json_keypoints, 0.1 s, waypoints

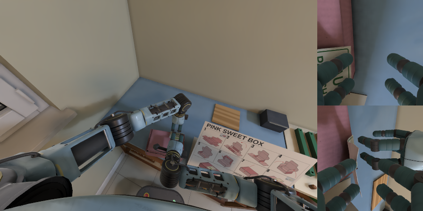R 386 -43 163, 82 -12 -56, 55 -8 83, 25, tips 19 -24 131, 19 17 131, -19 16 130, -19 -22 131. L 495 -42 97, 0 0 -100, 100 -3 0, 41, tips 19 28 131, 19 -29 131, -19 -29 131, -19 28 131. Base. Head 9 52. Camera 128 10 745, 61 9 -79, 15 -99 0
{"right": {"points": [287.7, -29.2, 229.8, 374.0, -41.2, 144.2, 399.0, -44.9, 182.0], "thumb": [18.9, -24.3, 130.8], "index": [18.6, 17.4, 130.7], "middle": [-18.6, 16.0, 130.4], "ring": [-18.6, -22.0, 130.9]}, "left": {"points": [495.0, -42.7, 217.3, 525.7, -43.2, 97.3, 464.9, -41.1, 97.2], "thumb": [18.7, 28.3, 131.4], "index": [18.6, -28.7, 131.1], "middle": [-18.6, -28.6, 130.9], "ring": [-18.6, 28.1, 131.1]}, "base": [0.0, 0.0, 0.000], "head": [0.149, 0.900]}

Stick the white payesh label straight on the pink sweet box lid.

{"right": {"points": [288.2, -28.7, 229.7, 374.6, -40.9, 144.3, 399.3, -44.6, 181.7], "thumb": [18.9, -23.3, 130.8], "index": [18.6, 16.9, 130.8], "middle": [-18.6, 16.5, 130.6], "ring": [-18.6, -21.8, 131.0]}, "left": {"points": [493.1, -46.5, 203.3, 524.6, -47.7, 83.5, 463.2, -45.1, 83.1], "thumb": [18.7, 28.4, 131.4], "index": [18.6, -28.4, 131.1], "middle": [-18.6, -28.3, 130.9], "ring": [-18.6, 28.8, 131.0]}, "base": [0.2, 0.8, 0.000]}
